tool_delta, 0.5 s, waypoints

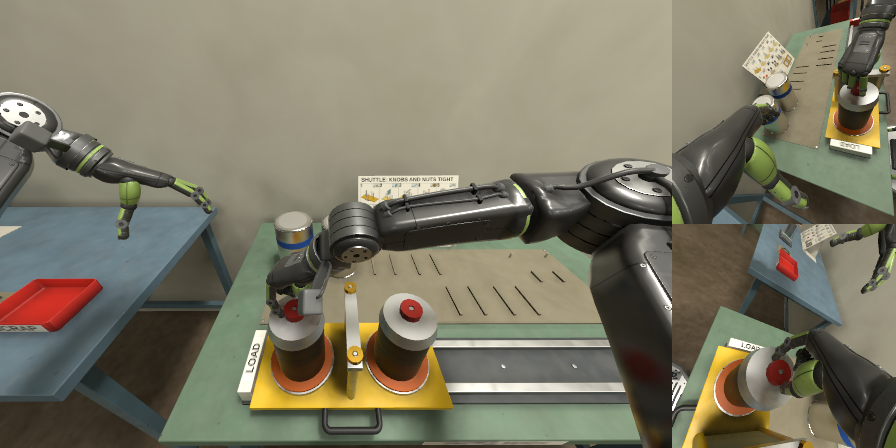R -79 372 262, 0 100 2, -94 0 33, 13, tips -1 27 125, 33 65 126, 6 45 69, -10 41 62, -21 40 55. L -330 252 369, 15 97 -19, -77 -1 -64, 96, tips 15 24 116, 21 -118 116, 4 -119 118, -13 -119 114, -28 -116 94. Base. Head 0 34. Camera 621, 0 57 82, 100 0 0

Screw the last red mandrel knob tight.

R500500500500500500494t520511496i485490495m500500499r500500500l500500500 L500500500t500499500m500499499r500500500l500500500 B500500500 E501500
